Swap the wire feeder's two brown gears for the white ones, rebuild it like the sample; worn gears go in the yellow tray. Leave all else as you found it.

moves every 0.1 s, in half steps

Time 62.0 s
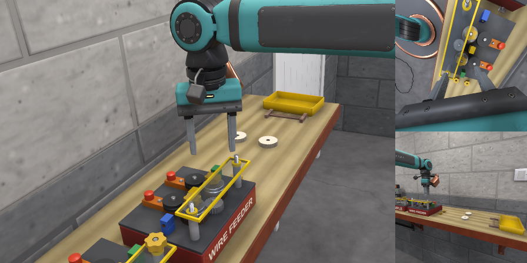C525 R499581402500600501400500506061

R503530400499592501500
R503548427497580500500
R503554459497554500500
R502546482497530500500
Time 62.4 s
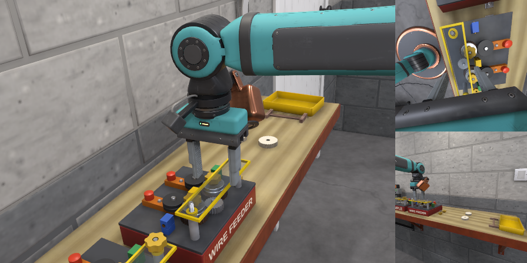C525 R500587391500600501411500546061

R502526496
R501510499500504500460
R500500500500500500460
R501498499500500500460
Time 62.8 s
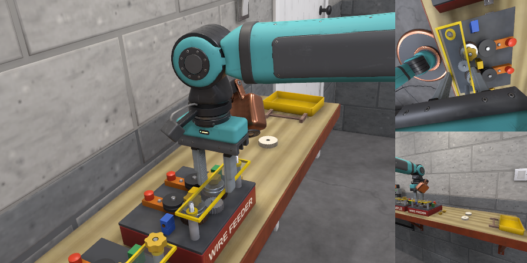C525 R499591390500600500414500551045

R501498499500500500490
R501498499500500500490
R501498499500500500490
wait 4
R503482500
R503462500
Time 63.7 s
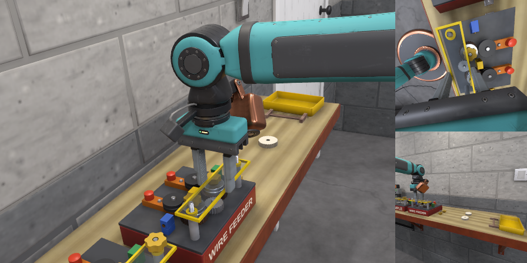C525 R499591390500600500414500551045

R504428504
R508402509
R522384526
R538386550
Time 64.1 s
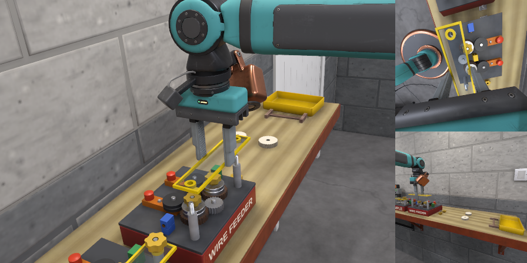C525 R500576392500600500414500551045

R559412579
R574444601
R584480615
R588504620
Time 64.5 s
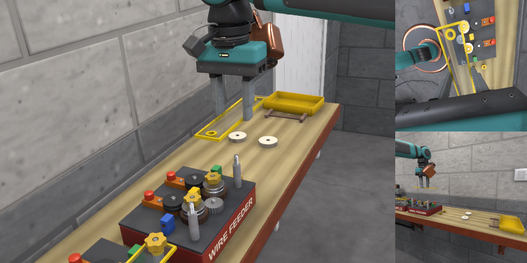C525 R511564407499600499414500551045

R587532618
R582554612
R575578602
R567598591
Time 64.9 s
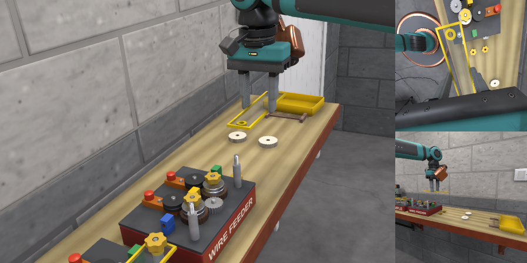C525 R525572427499600499414500551045

R555618572
R543632556
R531640540
R523642528
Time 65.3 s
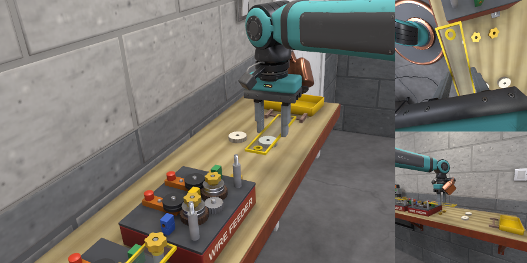C525 R532590437500600499414500551045

R515630516
R510610507
R504578502
R501550499
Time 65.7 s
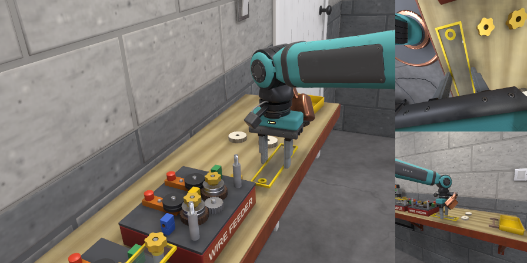C525 R535612440500600500414500551045

R501524499
hold
R501500499
hold
hold
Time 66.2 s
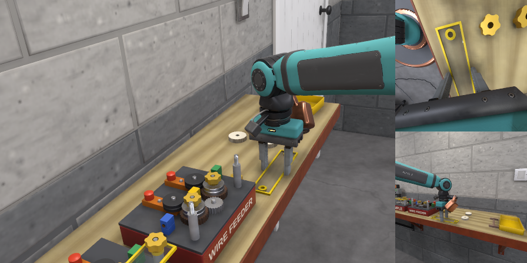C525 R535616440500600500414500551045

R501500499500500500516
hold
hold
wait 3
R501480499
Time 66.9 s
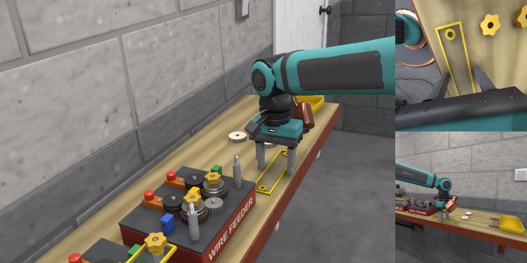C525 R535616440500600500414500551060

R500458497500504500500
R496424493500516500500
R489398485500530500480
R477380472500548500500
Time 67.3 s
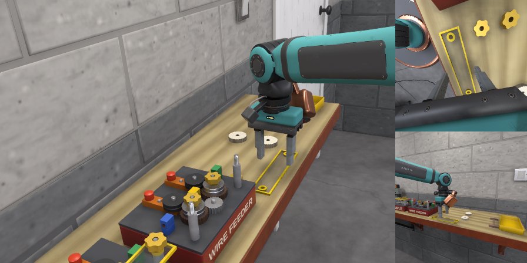C525 R534606439500600500418500557061

R463376460500560500500
R446390441500572500500
R431408428500580500500
R419430412499586501500
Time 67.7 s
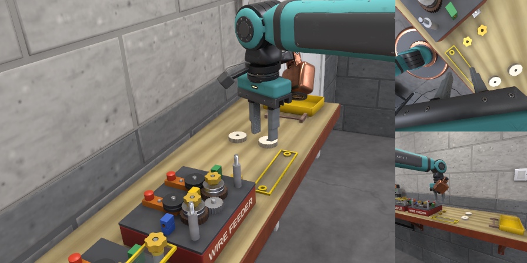C525 R526587430501600501447500585041

R411450403500588503500
R407470398500586503500
R405490397499582501500
R409518404497572503500
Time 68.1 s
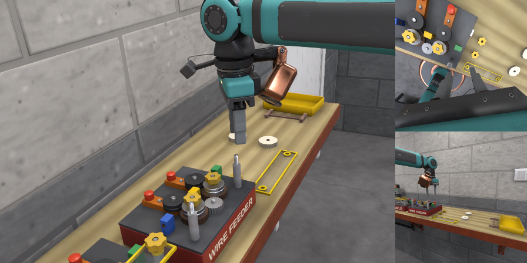C525 R510580414501600501496499600041

R420542416497562503500
R444562440499544501500
R470568465499530501500
R489562485
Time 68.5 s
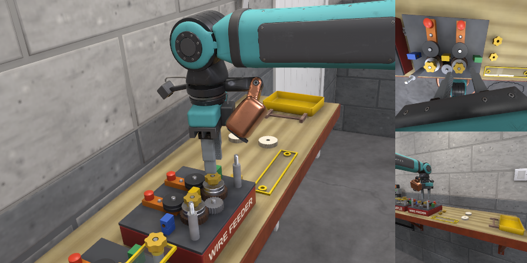C525 R499589402501600501526499597041

R499548496
R500526500
R500512500
hold
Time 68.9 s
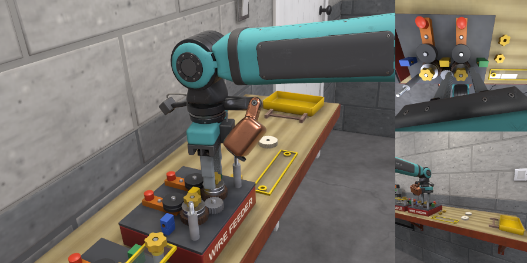C525 R498595402500600500529500596041

hold
hold
R501498499500500500460
hold
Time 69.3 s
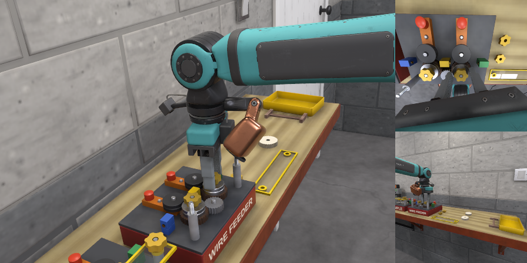C525 R498596402500600500529500596028

hold
hold
R501498499500494500500
R501498499500456500500
R501498499500412500500
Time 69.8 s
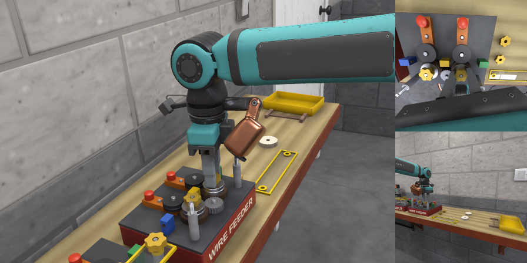C525 R498596402500600500523500597026

R501498499500378500500
R501498499500366500500
R501498499500364500500
R501498499500364500500
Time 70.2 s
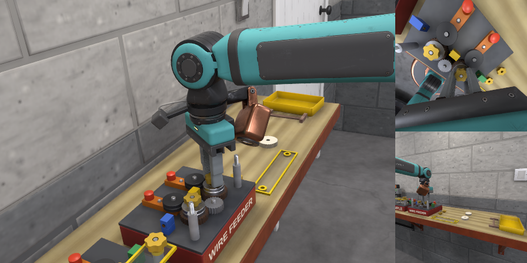C525 R498596402500600500449500586026

R501498499500364500500
R501498499500364500500
R501498499501364499500
R501498499501364499500
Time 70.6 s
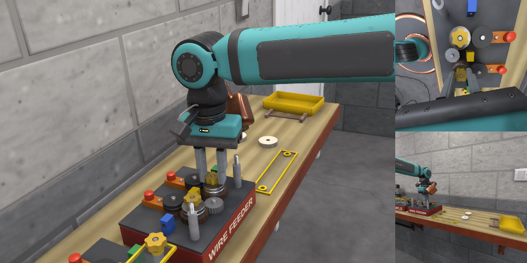C525 R498595402500600500403500522026

R501496499501364499500
R501496499501366499500
R501496499501366499500
R501496499501364499500
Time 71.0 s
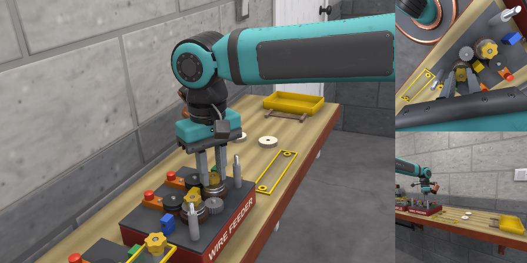C525 R498595402500600500412500453026

R501496499501364499500
R501496499503364500500
R501496499501364501500
R501496499501364501500
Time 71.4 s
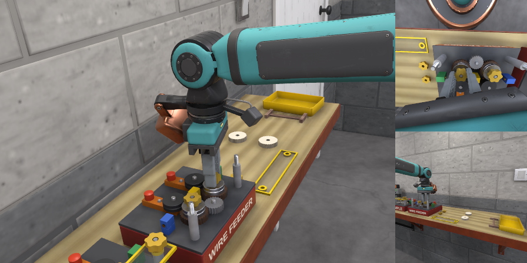C525 R498595402500600500483500401026

R501496499501364501500
R501496499501364501500
R501496499501364501500
R501496499501364501500
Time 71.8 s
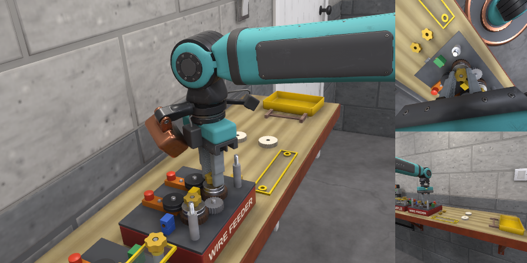C525 R498595402500600500561500420026

R501496499501366501500
R501496499501366501500
R501496499501364501500
R501496499501364501500
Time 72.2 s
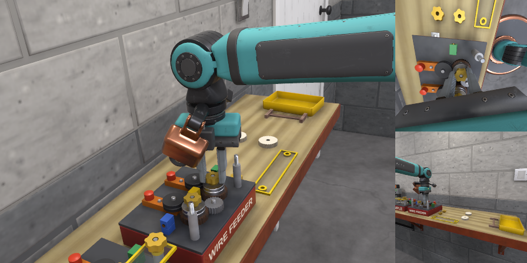C525 R498595402500600500599500489026

R501496499500364500500
R501498499500364500500
R501498499500384500500
R501498499500428500500
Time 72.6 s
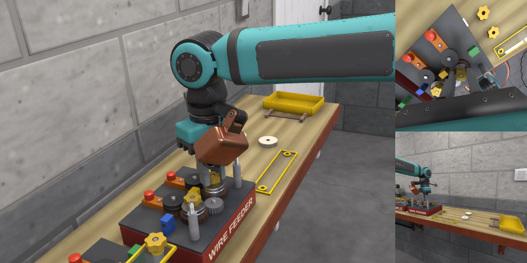C525 R498595402500600500577500564026

hold
hold
hold
R501498499500500500514
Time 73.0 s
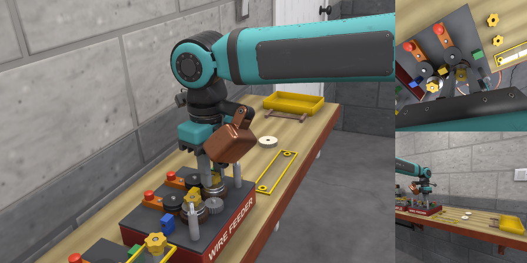C525 R498595402500600500568500573026

hold
hold
hold
R503498500500504500500
R503498500500540500500
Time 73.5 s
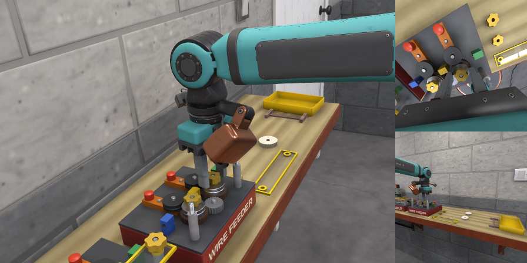C525 R498595402500600500568500573040

R501498499501584501500
R501498499501618501500
R501498499501632501500
R503498500499634501500
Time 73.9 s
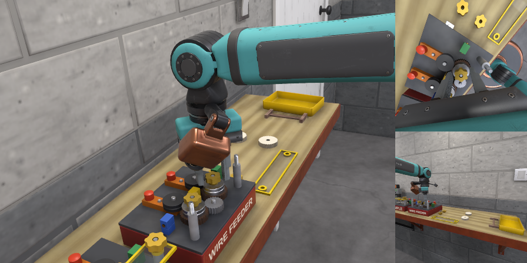C525 R498595402500600501599500513040

R501498499499636501500
R501498499499634501500
R501498499500634500500
R501498499501634501500
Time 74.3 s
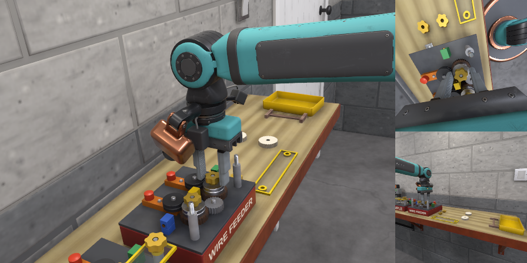C525 R498595402500600500578500437040

R501498499501634501500
R501498499501634501500
R503498500500634500500
R503498500500636500500
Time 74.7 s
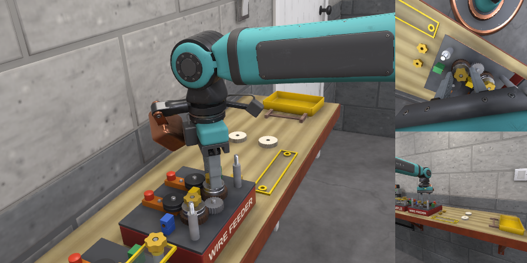C525 R498595402500600500509500400040

R501498499500636500500
R501498499501634501500
R501498499501634501500
R501498499501634501500
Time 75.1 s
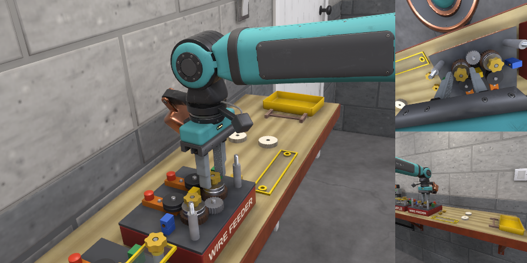C525 R498595402500600500434500425040

R501498499500634500500
R501498499500634500500
R501498499500634500500
R501498499500636500500
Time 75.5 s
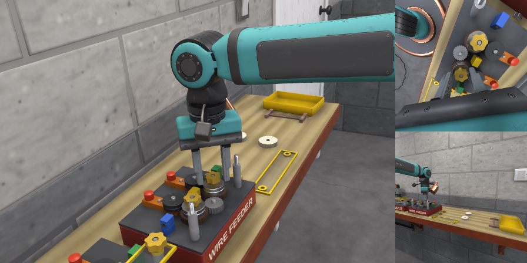C525 R498595402500600500400500496040

R501498499500634500500
R503498500500634500500
R503498500500634500500
R503498500500636500500
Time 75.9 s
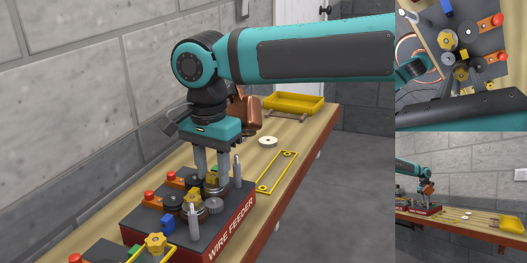C525 R498595402500600500428500570040

R501498499500634500500
R501498499500610500460
R501498499500568500500
hold
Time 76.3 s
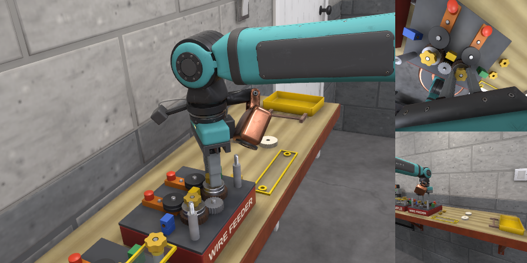C525 R498595402500600500480500598026

R501498499
R501498499500476500500
R501498499500432500500
R501498499500392500500
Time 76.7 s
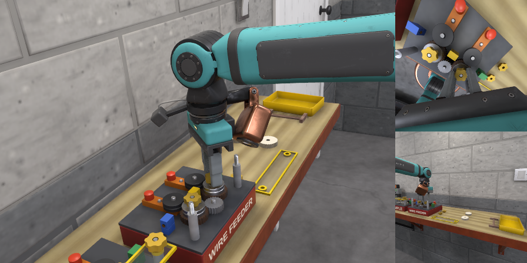C525 R498595402500600500460500591026

R501498499500370500500
R501498499500366500500
R501498499500366500500
R501498499500366500500
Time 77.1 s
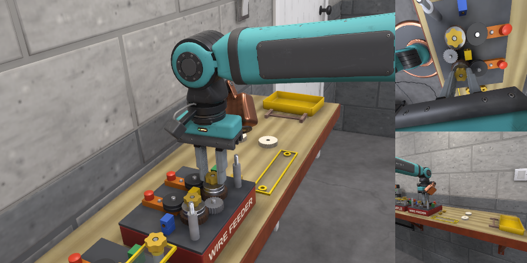C525 R498595402500600500406500535026

R501498499500366500500
R501498499500366500500
R501498499500366500500
R503498497500364500500
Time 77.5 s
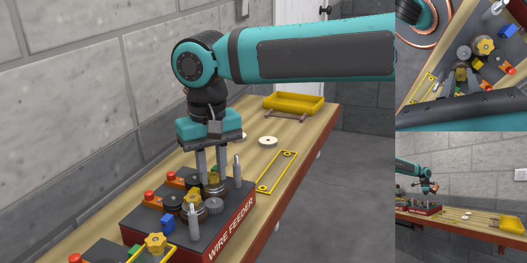C525 R498595402500600500410500456026

R503498497501364499500
R503498497501366499500
R503498497501366499500
R503498497501366499500
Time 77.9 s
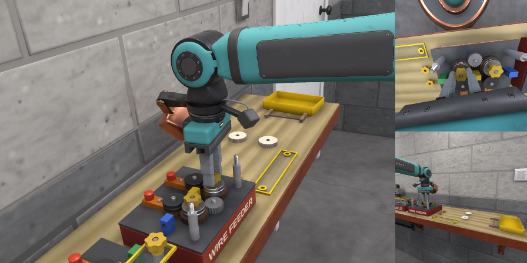C525 R498595402500600500470500405026

R503498497501364499500
R504498499501366499500
R503498500501366499500
R503498500503366500500
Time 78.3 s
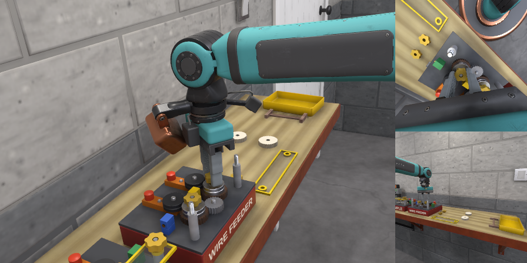C525 R498595402500600499548500412026

R503498500503366500500
R503498500503366500500
R503498500503366500500
R503498500501364501500
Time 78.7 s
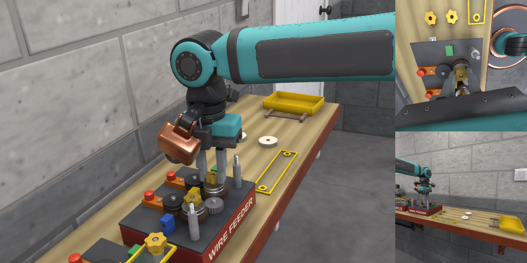C525 R498595402500600500597500474026

R503498500501364501500
R503498500501364501500
R503498500501366501500
R501498499501376501500
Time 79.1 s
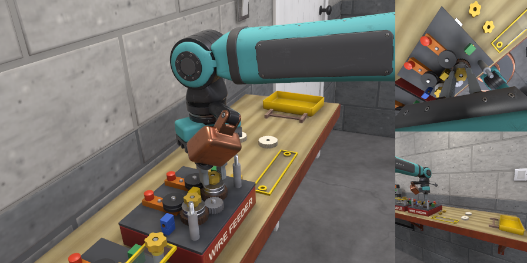C525 R498595402500600500585500552026

R501498499501416501500
R501498499501458501500
hold
hold
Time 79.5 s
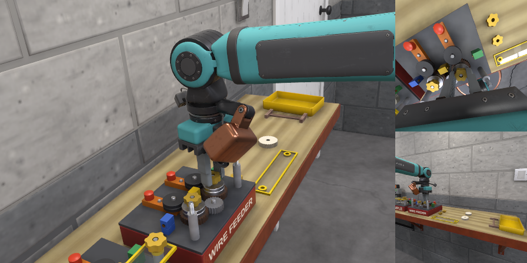C525 R498595402500600500568500573026

hold
R501498499501500501514
hold
hold
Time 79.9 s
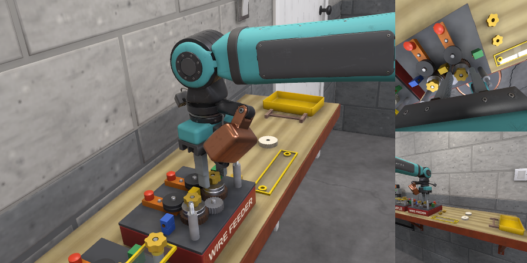C525 R498595402500600501568499573040

hold
R501498501499510501500
R501498501499548501500
R501498499499592501500
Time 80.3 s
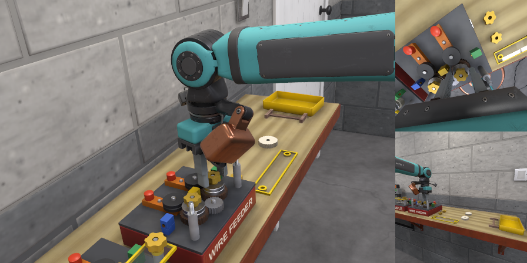C525 R498595402500600500578500563040

R501498499500622500500
R501498499500632500500
R503498500500634500500
R501498499500634500500
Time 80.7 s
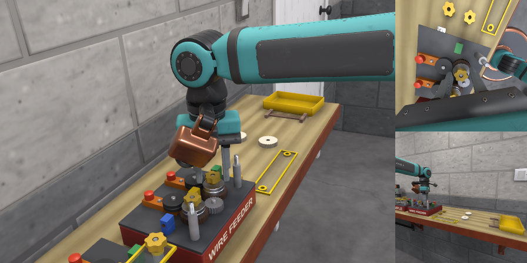C525 R498595402500600500599500489040

R501498499500634500500
R501498499501634501500
R501498499501634501500
R501498499501634501500
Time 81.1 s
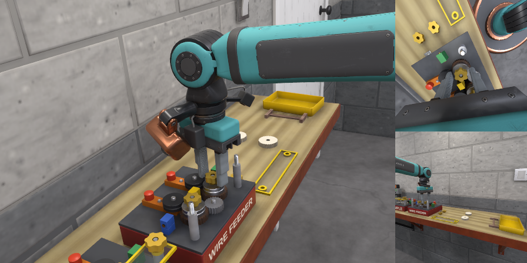C525 R498595402500600500561500421040

R501498499499634501500
R503498500499634501500
R503498500501634501500
R501498499501634501500
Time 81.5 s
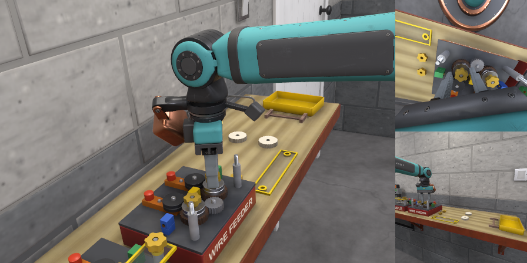C525 R498595402500600500485500401040

R501498499500634500500
R501498499500634500500
R501498499500634500500
R501498499500634500500
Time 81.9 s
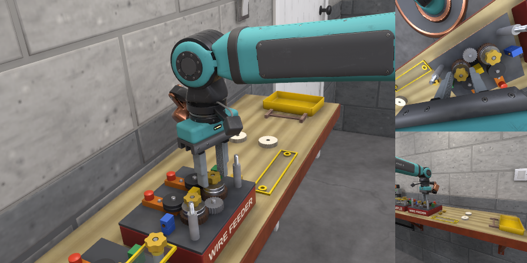C525 R498595402500600500418500442040

R501498499500634500500
R503498500500634500500
R501498499500634500500
R501498499500634500500
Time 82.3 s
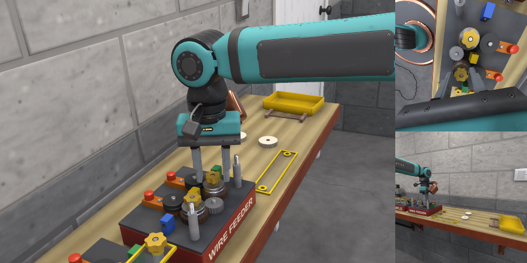C525 R498595402500600500402500519040

R501498499500634500500
R500498500500634500500
R501498499500634500500
R501498499500632500460
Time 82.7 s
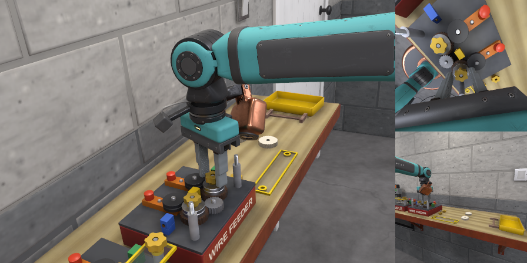C525 R498595402500600500437500578040

R503498500500602500500
R503498500500558500500
hold
hold
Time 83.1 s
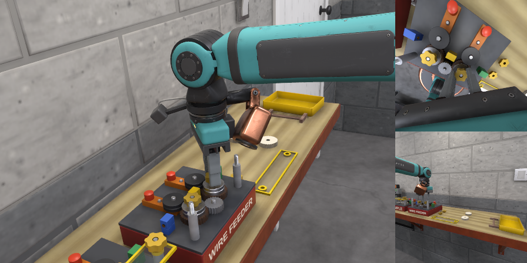C525 R498595402500600500478500598026

R501498499500468500500
R501498499500424500500
R501498499500386500500
R501498499500370500500
